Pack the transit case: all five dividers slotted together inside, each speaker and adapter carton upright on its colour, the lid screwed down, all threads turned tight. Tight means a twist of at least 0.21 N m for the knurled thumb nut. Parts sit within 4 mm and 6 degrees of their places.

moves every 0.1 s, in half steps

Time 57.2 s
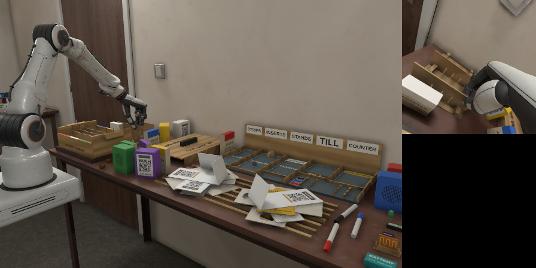C514 R406592665506600506564491577000t521557676i534577677m509577678r486557589l470557579e363483543

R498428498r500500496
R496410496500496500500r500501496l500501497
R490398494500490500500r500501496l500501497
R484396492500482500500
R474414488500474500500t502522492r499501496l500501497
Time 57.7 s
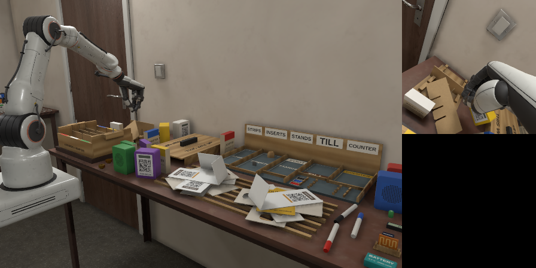C514 R403567664506600508556490583000t522563675i533575677m509573677r486558583l470558574e361478534

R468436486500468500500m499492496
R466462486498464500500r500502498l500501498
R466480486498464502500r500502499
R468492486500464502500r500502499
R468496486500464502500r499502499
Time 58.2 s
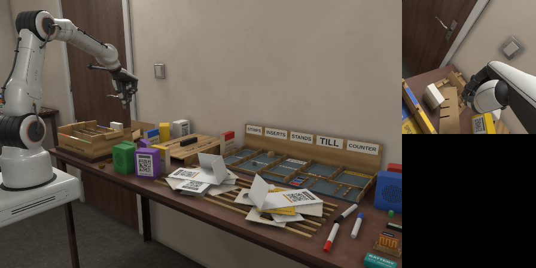C514 R394560661504600508525491596000t522563675i533575677m509574677r486560580l469559572e359474526

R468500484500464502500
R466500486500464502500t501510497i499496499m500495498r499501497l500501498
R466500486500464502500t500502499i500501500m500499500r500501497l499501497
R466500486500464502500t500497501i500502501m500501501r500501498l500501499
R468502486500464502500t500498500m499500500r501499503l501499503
